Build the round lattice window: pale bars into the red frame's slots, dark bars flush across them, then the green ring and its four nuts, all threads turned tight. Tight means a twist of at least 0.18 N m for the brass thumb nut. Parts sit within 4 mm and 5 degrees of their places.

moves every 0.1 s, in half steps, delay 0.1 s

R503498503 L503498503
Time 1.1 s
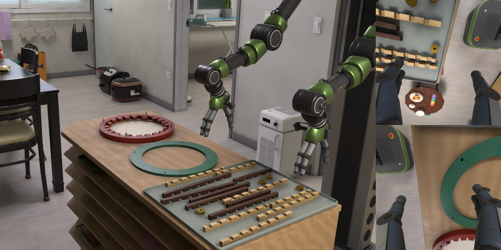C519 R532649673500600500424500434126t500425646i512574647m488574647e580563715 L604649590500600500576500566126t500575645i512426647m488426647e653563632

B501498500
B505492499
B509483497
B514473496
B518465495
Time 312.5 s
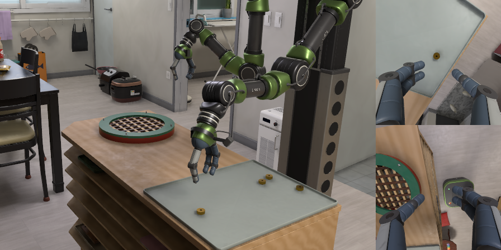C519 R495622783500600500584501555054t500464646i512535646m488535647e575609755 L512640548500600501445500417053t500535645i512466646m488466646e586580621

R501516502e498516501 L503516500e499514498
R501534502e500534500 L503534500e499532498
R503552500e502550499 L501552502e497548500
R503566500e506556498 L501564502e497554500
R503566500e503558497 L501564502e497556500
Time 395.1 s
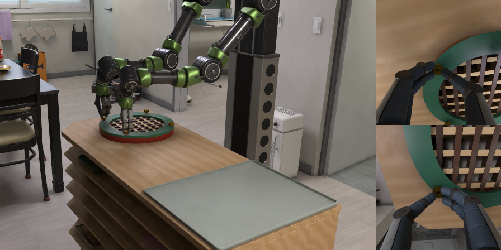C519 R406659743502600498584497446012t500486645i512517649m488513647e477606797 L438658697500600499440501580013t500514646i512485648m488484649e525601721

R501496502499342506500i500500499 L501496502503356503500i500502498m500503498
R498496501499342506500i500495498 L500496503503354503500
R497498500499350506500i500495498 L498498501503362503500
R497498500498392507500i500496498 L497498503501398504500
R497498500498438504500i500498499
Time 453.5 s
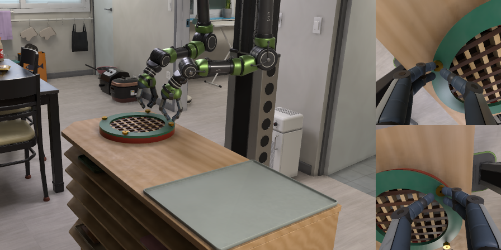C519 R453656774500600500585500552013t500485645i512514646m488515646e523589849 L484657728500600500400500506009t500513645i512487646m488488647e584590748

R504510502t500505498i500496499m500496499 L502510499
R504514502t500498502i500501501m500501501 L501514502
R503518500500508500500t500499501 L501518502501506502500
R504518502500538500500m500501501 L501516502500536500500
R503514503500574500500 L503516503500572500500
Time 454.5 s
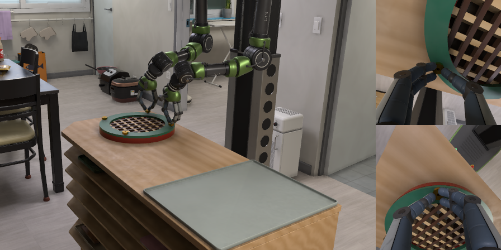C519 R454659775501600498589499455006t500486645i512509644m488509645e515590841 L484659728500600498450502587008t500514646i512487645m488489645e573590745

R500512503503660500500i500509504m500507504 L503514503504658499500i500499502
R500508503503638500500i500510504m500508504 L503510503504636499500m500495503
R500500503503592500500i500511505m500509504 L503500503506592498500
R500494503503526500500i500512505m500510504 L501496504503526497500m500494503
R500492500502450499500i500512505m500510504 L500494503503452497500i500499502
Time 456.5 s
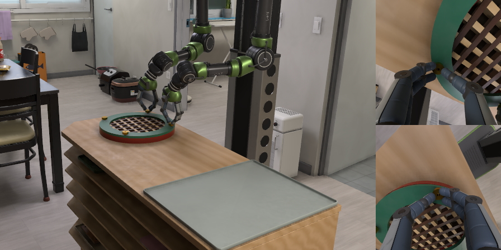C519 R454659774501600499599499489009t500486645i512510644m488514647e517590844 L484659728501600498424502565009t500514646i512487647m488489645e577590746

R497512503501662502500 L500512503503658500500
R498512504501662502500i500505504 L503512503503660500500
R498508504503644500500 L503510503504642499500m500496504
R498500504503598500500i500507505 L501500504504598499500
R498494504504534502500 L501494504504534499500m500495504
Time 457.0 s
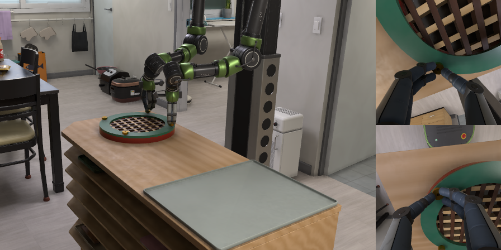C519 R454659775501600499542498409009t500486646i512510646m488514647e509590831 L485659728500600498514502599009t500514646i512487647m488489646e562589741

R498492501501460502500i500508505 L498492504503460500500
R498492501501400502500i500508504 L498492504503402500500m500494504
R500494500500364503500i500508503 L500494503501366502500m500494503
R501496502501348504500 L501496502503352503500
R502496499499344506500i500501499 L501496502501346504500m500501498
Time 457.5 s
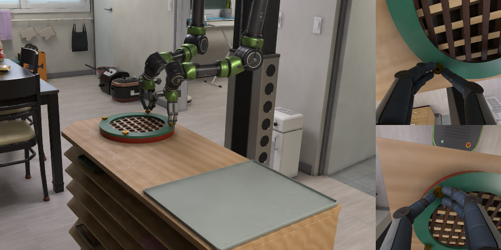C519 R454658774502600499591498459013t500486645i512518650m488514647e514590838 L484658728501600499447502585012t500514646i512487647m488483650e571590744

R500496500499346506500i500496498 L500498500501348504500m500503497
R499498498498354504500i500495497 L498498501501356504500m500504497
R499498498498366504500 L497498500501368504500
R496504498498402504500 L496504501501404504500
R497512500 L496512501
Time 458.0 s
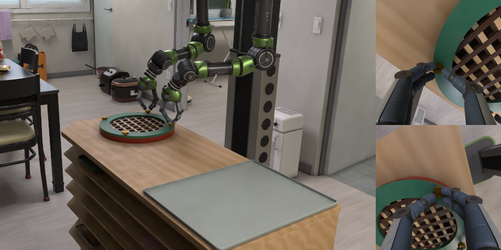C519 R454658774501600501591499542010t500486645i512513647m488514647e522589848 L484658727501600500401501516010t500514646i512487647m488487647e583590748

R497516500497504503500 L500516503500506503500
R500514503498558501500 L503514503500558500500
R500516503500598500500 L503516503500598500500
R498514501500628500500i500502502 L500514503500626500500m500498502
R497512503500646500500i500504503 L500514503501644502500
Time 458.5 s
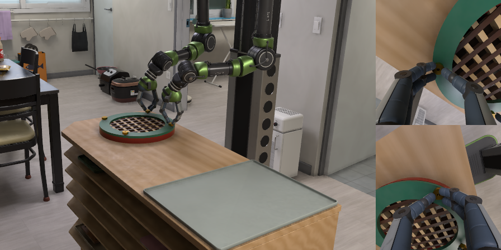C519 R454659774501600500599499511009t500486646i512509644m488514647e519589846 L484659728501600499412501547009t500514646i512487647m488489645e579590747

R497512503501658502500i500505504 L501512504503654500500m500497503
R498512504501660502500i500506504 L503512503503658500500m500496503
R500512503503662500500i500507505 L503512503504658499500
R498508504503648500500i500508505 L503510503504644499500m500495504
R498500504504604502500i500509506 L503502503504602499500
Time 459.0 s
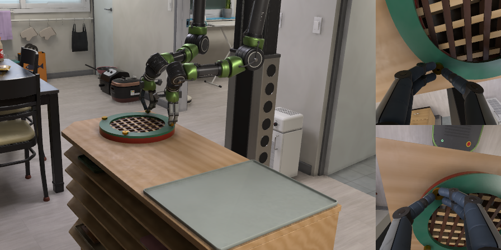C519 R454659774501600498558498419009t500485646i512509644m488514647e510590832 L484659728500600498496502600009t500514646i512487647m488489645e564589742

R498494504504542502500i500510506 L501494504504542499500m500494505
R498492501503466503500i500511505 L501492504503466500500
R498492501501404502500i500511504 L498492504503406500500m500493504
R500494500500366503500i500511503 L500494503501368502500
R501496502500350503500 L501496502501352502500m500494502
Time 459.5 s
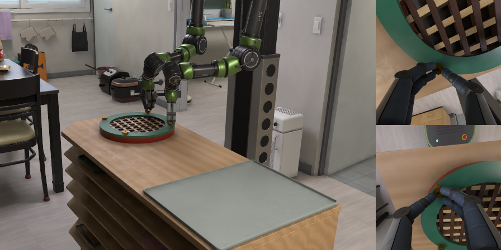C519 R454658774502600499572498431012t500486645i512517649m488514647e512590835 L484658728501600498477502597011t500514646i512487647m488485649e567590743

R502496499501344504500i500501500 L501496502503348503500m500499499
R500496500499344506500i500495498 L500498500501348504500m500503498
R499498498499352506500i500493497 L498498501501356504500m500504497
R497498500498364504500 L497498500501366504500
R496496498497398505500 L496496501499400506500
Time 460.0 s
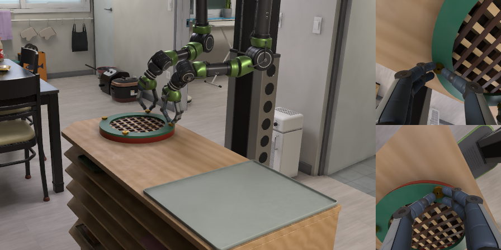C519 R454658774502600501594498535011t500486645i512514647m488514647e521589847 L484658727502600499403502524010t500514646i512487647m488487647e581590748

R497496500497440505500 L497496503499440506500
hold
hold
R501500502 L501500502
hold
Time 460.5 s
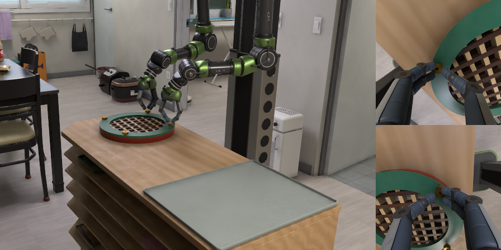C519 R453658774500600499586501551011t500486645i512513647m488514647e523589849 L484658727500600499400500506010t500514646i512487647m488487647e584590748

R501504502 L501502502
R501510502 L501510502
R501516502502510499500 L501516502500510500500
R503516503502544499500 L504516502502544499500
R503516503502578499500m500499500 L504516502502580499500
R500516503500612500500 L503516503502614499500
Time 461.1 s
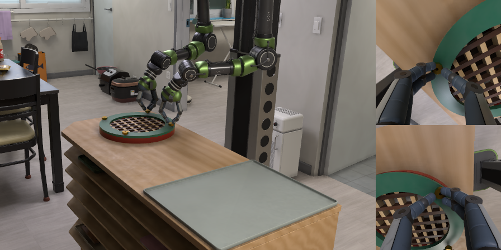C519 R454659774500600500591500541009t500486645i512511646m488512646e521589848 L484659728500600499402500517009t500514646i512488646m488489646e582590748

R498514501500636500500 L500516503500636500500i500499501
R497514503501650502500i500505502m500503502 L500514503503650500500m500496502
R497512503501658502500i500506503m500504503 L501514504503658500500i500498502
R498512504501660502500m500505503 L503514503504660499500m500495502
R500512503503660500500i500507504 L503514503504660499500m500495503
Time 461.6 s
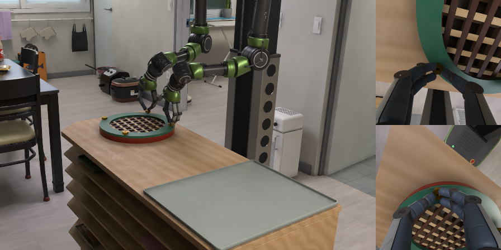C519 R454659774501600498582498442007t500486646i512509645m488510645e513590837 L484659728500600497466502594008t500514646i512488645m488489645e569590743

R500506503503630500500i500508504m500506504 L503508503504630499500i500498502m500495503
R500498503504582499500i500509504m500507504 L504500505506582498500i500497503m500494504
R500494503503510500500i500510504m500508504 L501494504503510497500
R498492501503438500500i500510504 L500494503502438499500m500494503
R499494498501384502500m500507503 L498494501500386500500
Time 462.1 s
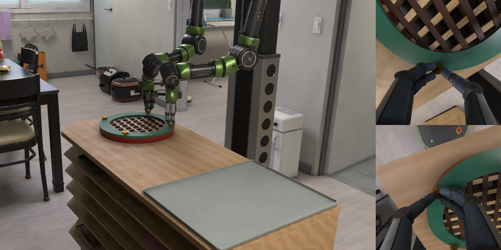C519 R454659775500600499544499410010t500486645i512513647m488513647e509590831 L484659728500600499515501599010t500514646i512487647m488487647e563589741

R502494499501356502500m500500499 L501496502501356502500i500499500
R503496500500344503500i500504501m500497498 L503496500501346502500i500501499
R502496499500342503500i500496498m500496498 L503496500503342503500m500502499
R499498498498346504500i500494498 L500496500501346504500i500501499m500503498
R499498498498356504500i500495498 L497498500501356504500m500504498
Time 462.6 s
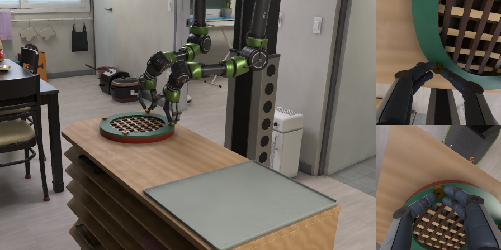C519 R454658774502600500600498496012t500486645i512516648m488514647e518590844 L484658727502600499420502560011t500514646i512487647m488485648e578590747

R497500497497374505500i500497499 L494500499499374506500
R497506497497414505500 L496506501499414506500
R499514498498462504500 L498514501501462504500
R498514501498522501500 L501516502501522502500
R500516503500570500500 L503516503500572500500
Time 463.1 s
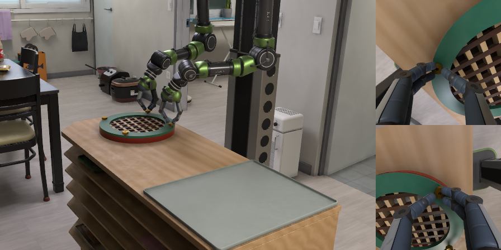C519 R454659774500600500588500547011t500486645i512514646m488513647e522589848 L484659727500600500401500512009t500514646i512487646m488487646e583590748

R497516503500608500500i500499500 L503516503499610498500
R496514501500634500500 L500516503500634500500m500498501
R496514501500650503500i500502503 L500514503503650500500m500497502
R497512503500658503500i500503503 L501514504503658500500i500498502m500496502
R497512503501662502500 L501514504504662499500
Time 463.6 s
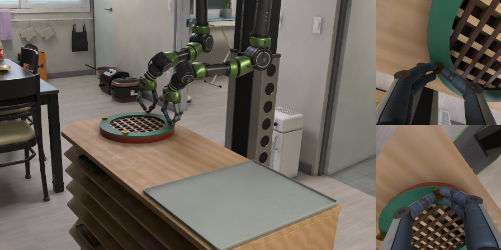C519 R454659774501600499593498464009t500486645i512510644m488513647e515590840 L484659728500600498444502583008t500514646i512488645m488489645e573590745

R498512504503662500500i500504504 L503514503504662499500m500495502
R498508504503636500500i500505504 L503508503506636498500m500495503
R498498504504590502500i500506504 L503500503506588498500i500497503
R498494504504518502500i500507504 L501494504504518499500t500501500m500494503
R497492503501446502500i500507504 L501494504503446500500
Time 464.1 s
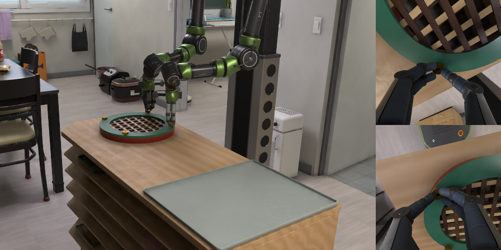C519 R454659775501600499541499409009t500486645i512511646m488513647e508590830 L484659728500600499518502598009t500514646i512488647m488488646e561589741

R498492501501390502500i500507504 L498494504503390500500
R500494500500360503500 L500494503503360500500
R501496502501346504500i500505502 L500494503501346502500i500501499m500501499
R500496500499342506500i500499498 L501496502501342502500t500499500m500503499
R499498498499346506500i500496497 L500498500501346504500
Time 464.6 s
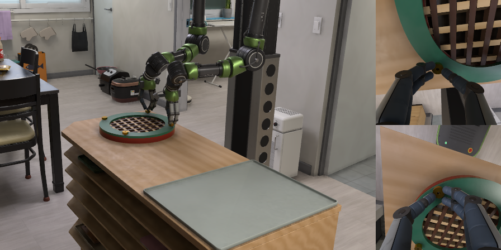C519 R454658774502600500593498463013t500486645i512518650m488513647e516590842 L484658728501600499444502583012t500515646i512486648m488484648e574590745

R499498498498356504500 L497498500501356504500m500502499
R497498497498372504500 L497498500499372506500i500500499
R496506498497410505500 L496506501499410506500
R497514500498456504500 L498512501499456506500
R498516501498516501500 L500516503500518503500
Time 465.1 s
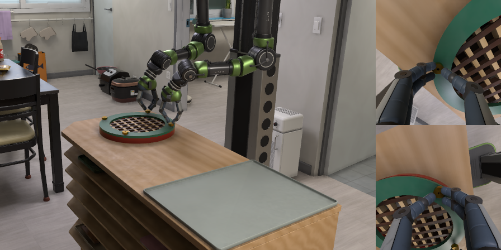C519 R454659774500600500587500549011t500486645i512514647m488514647e522589848 L484659727500600500400500509010t500514646i512487646m488487646e583590748

R501516504500566500500 L503514503500568500500
R498516504500606500500 L503516503500606497500i500499501
R497514503500632500500 L500514503502632499500
R496512501501650502500 L500514503502648499500m500497502
R497512503501658502500i500504504 L501514504503658500500i500498502m500496502
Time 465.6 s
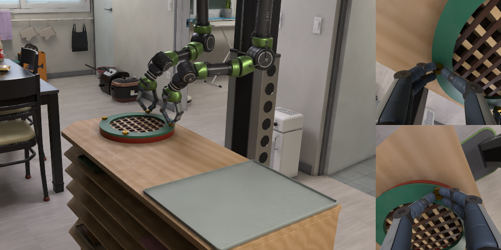C519 R454659774502600499600498497009t500486645i512510644m488513647e517590843 L484659728501600498419502559008t500514646i512488645m488489645e576590746

R498512504503662503500i500505504 L503514503504662499500t500501500m500496503
R498512504503662503500i500506504 L503514503504662499500
R498508504504640502500i500507505 L503508503506640498500i500498503m500495503
R498500504504594502500i500508505 L502500506506594498500i500497503
R498494504503526500500i500509505 L502494506506528498500m500493503
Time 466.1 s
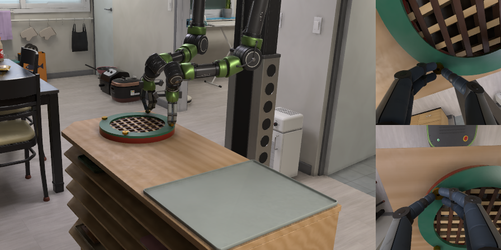C519 R454659774500600498548498413009t500485646i512509645m488513647e509590830 L484659727499600497509503600008t500514645i512488646m488489646e562589741

R497492503501452502500i500510505 L501494504504452499500i500496503
R498492501501394502500i500510504 L500494503503396500500m500494502
R500494500500362503500i500510503 L500494503501362502500
R501496502501348504500 L501494502501348502500i500500499m500501500
R500496500499344506500i500500499 L501496502503342503500i500502498m500504499
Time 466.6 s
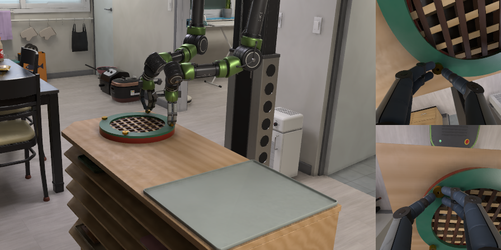C519 R454659774502600499582498442013t500486645i512518649m488513647e514590839 L484658728501600498466502594013t500514645i512485649m488483648e571590744

R500496500499346506500i500495498 L498498501501346504500m500504498
R499498498498354504500i500494497 L497498500501356504500
R499498498498368504500 L496498501501370504500
R496504498497406505500 L497504500501406504500
R497512500497450505500i500499500 L498512501499450506500
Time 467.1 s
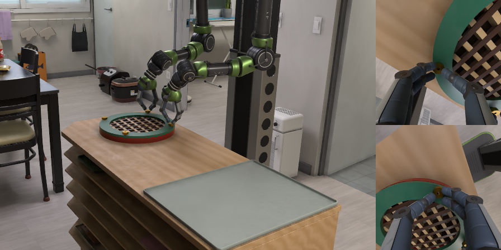C519 R454659774502600500590498543011t500486645i512514647m488513647e522589848 L484658727501600500401501516010t500514645i512487647m488487646e583590748

R498516501498512504500 L500516503500510503500
R501516504500562500500 L503516503500562500500
R501516504502602499500 L501516504500602500500
R497514503500630500500 L500516503502630499500m500498501
R496512501501648502500i500504503 L500514503503648500500m500497502
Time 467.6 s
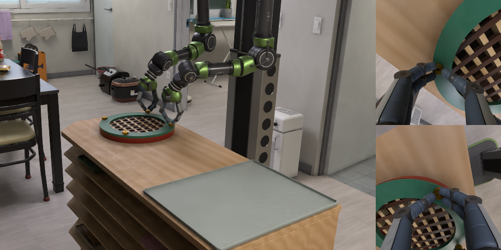C519 R454660774501600500598499518009t500486646i512509644m488514647e519589846 L484659728501600498409501541009t500515645i512488645m488490645e579590747

R497512503501658502500i500505504 L501514504503658500500m500496502
R497512503501660502500i500506504 L501514504504662499500t500499500i500498502m500496503
R498512504501662502500i500507505 L501514504504662499500m500495503
R498508504503644500500i500508505 L502510506506644498500i500498503
R498500504504600502500i500510505 L502502506506598498500i500497503m500494503
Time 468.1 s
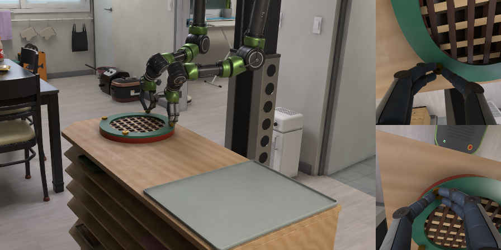C519 R454660774501600498564498423009t500485646i512508644m488514647e510590832 L484659727499600497491503600008t500514645i512488645m488489645e564589741

R498494504506534501500i500511505 L502496506506536498500m500494503
R498492504504458502500i500511505 L501494504504460499500m500494503
R498492501501400502500i500511505 L500494503503400500500
R500494500500364503500i500510504 L500494503501364502500m500495502
R501496502500348503500i500509502 L501496502503348503500i500500499
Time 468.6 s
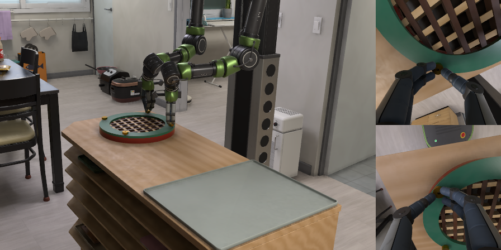C519 R453659774501600499566498425011t500486645i512514648m488513647e512590835 L484659728501600498488502599011t500514645i512486648m488485648e567590743

R501498502501342504500i500502499 L501496502503344503500i500501499m500502499
R500496500499346506500i500495497 L500496500503346503500m500504498
R499498498498354504500i500493497 L498496501501354504500i500501499
R497498497498366504500 L496496501501366504500
R496496498497402505500 L496498501499402506500
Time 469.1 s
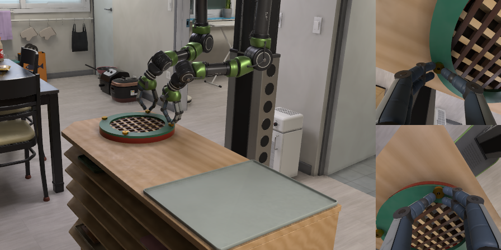C519 R454659774502600500598498520011t500486645i512515647m488513647e521589847 L484658727502600499408502539010t500514645i512487647m488486647e581590748

R497496500497442505500 L496498501499442506500
hold
hold
hold
hold
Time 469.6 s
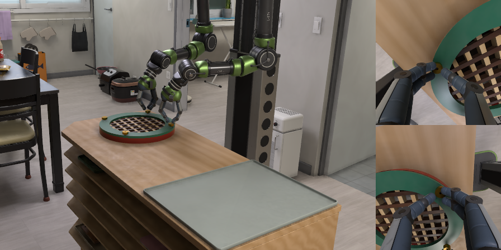C519 R453658774500600499585500552011t500486645i512514647m488513647e523589849 L483658727500600499400500506009t500514645i512487646m488487647e584590748

hold
hold
hold
R504502502 L503500503
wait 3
R501508502 L503508500
R501514502500506500500 L503516500500506500500
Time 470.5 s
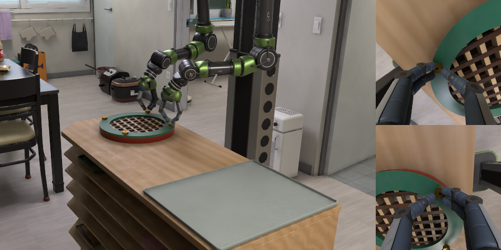C519 R454658774500600499586500552011t500486645i512514647m488513647e523589849 L483658728500600499400500506009t500514645i512487646m488487647e584590748

R501516502500538500500 L503518500500536500500
R501518502502574499500 L503516503502574499500
R500518503502608499500 L501516502500608497500i500499501
R497516503500632500500 L500516503502632499500
R497516503501648502500i500504502m500503502 L500516503503648500500t500501500i500498502m500496502
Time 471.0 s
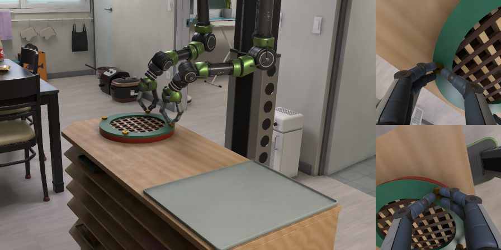C519 R454659774501600499600499506007t500486646i512510645m488510645e519589845 L484659728501600499414502552007t500514645i512488645m488490645e579590747

R497516503501656502500i500505503m500504503 L500514503503656500500
R498514504503660500500 L500514503503660500500m500495502
R498514504503660500500i500506504m500505503 L501514504503660500500i500497503m500495503
R499510506503638500500i500507504m500506503 L501510504504638499500m500495503
R499502506504592499500i500508504m500507503 L501502504506592498500
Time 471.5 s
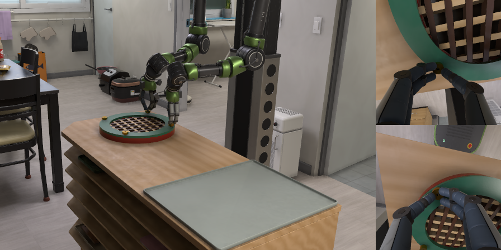C519 R454659774500600498562498422007t500486646i512510645m488510645e510590832 L485659728499600497493503600009t500514645i512488645m488489645e564589741

R498496504504526499500 L501496504506526498500i500498501m500498501
R497494503503452500500i500509504m500507503 L500496503503452497500m500498501
R497496500501394502500m500506503 L497494503502394499500i500499501
R500496500500360503500i500508503m500501501 L500494503500360500500
R503498500500346503500m500497499 L501496502501346502500
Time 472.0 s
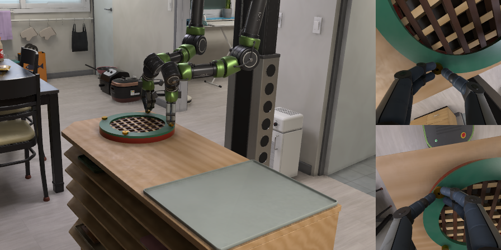C519 R453659775501600499567499426013t500486645i512514648m488517649e512590836 L484659728501600499486501599011t500514645i512486647m488486647e567590743

R503498500500342503500i500505501m500496498 L501496502500342503500i500501499m500501500
R502496499500344503500i500497498 L500498500501346504500
R499496498498354504500i500495497m500498499 L499498498501356504500
R497498497498368504500i500495498 L496498498499370506500
R496506495497404505500i500497499 L496504498499406506500
